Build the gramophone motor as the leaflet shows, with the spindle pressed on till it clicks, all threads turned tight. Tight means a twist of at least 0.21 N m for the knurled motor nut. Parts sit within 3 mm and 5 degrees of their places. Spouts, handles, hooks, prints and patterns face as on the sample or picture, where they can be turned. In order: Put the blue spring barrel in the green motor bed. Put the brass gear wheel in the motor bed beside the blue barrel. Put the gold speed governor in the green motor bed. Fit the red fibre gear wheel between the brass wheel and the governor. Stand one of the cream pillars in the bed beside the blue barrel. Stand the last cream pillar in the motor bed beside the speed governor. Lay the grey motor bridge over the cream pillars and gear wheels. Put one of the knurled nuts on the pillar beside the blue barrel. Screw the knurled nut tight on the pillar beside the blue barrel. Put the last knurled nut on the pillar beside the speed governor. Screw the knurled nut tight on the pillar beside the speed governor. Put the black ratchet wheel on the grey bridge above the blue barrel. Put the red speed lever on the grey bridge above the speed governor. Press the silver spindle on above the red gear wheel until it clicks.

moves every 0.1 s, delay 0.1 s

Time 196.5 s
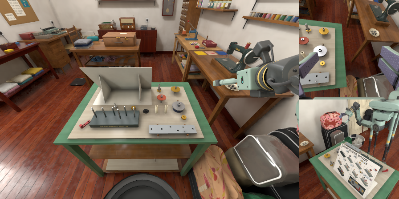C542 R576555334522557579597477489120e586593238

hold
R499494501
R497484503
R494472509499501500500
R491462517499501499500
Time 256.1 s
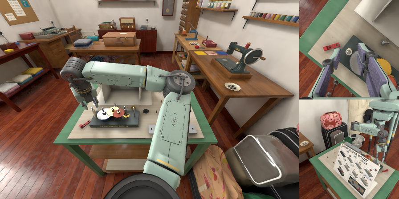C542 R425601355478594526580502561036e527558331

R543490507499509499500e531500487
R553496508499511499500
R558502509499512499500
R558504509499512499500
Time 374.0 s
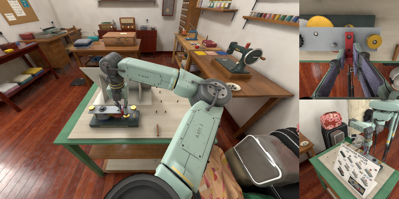C542 R465608349500600499600500501015e549561320

R500506500
hold
R500501500
hold
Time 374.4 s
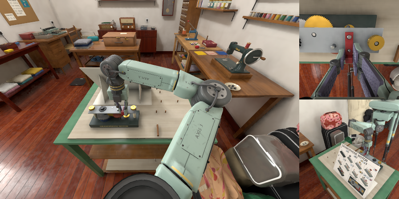C542 R465609349500600499600500501015e549562320

hold
R500500500500500500510
hold
hold
hold
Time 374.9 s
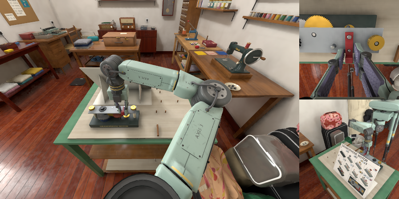C542 R465609349500600499600500501026e549562320

hold
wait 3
R500490500
R499481501
R496475505502503501500e494490501
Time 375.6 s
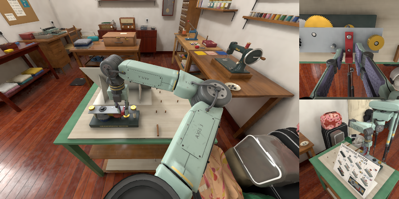C542 R465607349500600499600500501025e549560319

R493476510504507501500
R486481516506512502500
R480487521507516502500
R476495524507517503500
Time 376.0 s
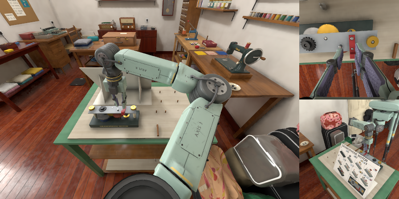C542 R461598354498600506599503488026e544555321

R474500525507518503500
R474506525506519503500
R474511524504519502500
R475517524501519502500
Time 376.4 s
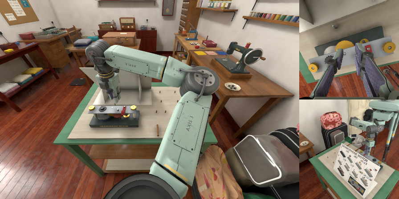C542 R450599364497599515593508463026e534552325

R478522523500519502500
R483527522498519501500
R487531521497518499500
R492535519495517498500
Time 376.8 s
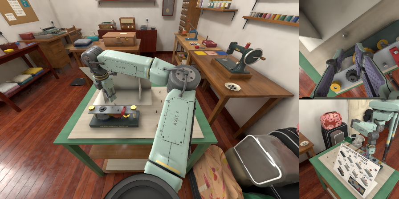C542 R442608374500599513579508439026e523556331

R498534516495515498500
R502528512496512499500
R503520508497508499500
R502511504498504499500
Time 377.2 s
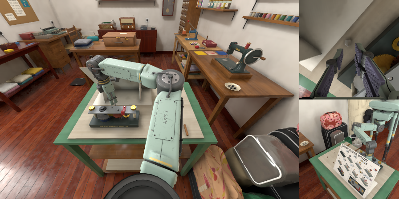C542 R441622380505600505565501424026e518562334

hold
hold
hold
hold
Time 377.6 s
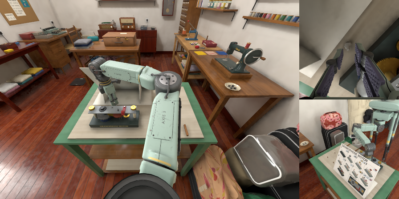C542 R441623381505600504564500423026e517562334

R499508500
R497516500e500511502
R498517500
R499513500
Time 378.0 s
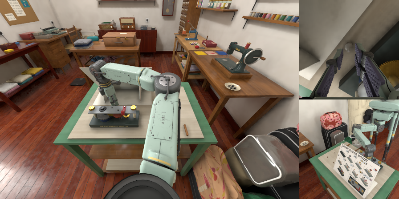C542 R441628381505600504564500423026e517565335

R500507500
hold
hold
R500500500500500500474
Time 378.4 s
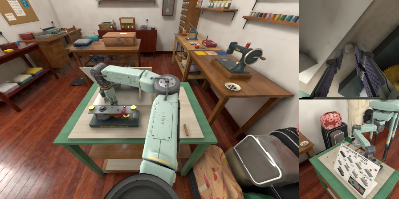C542 R441629381505600504564500423025e517566335

hold
hold
hold
hold
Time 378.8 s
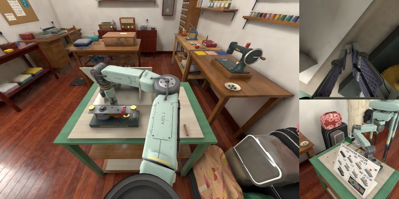C542 R441629381505600504564500423007e517566335

hold
hold
hold
R500498500
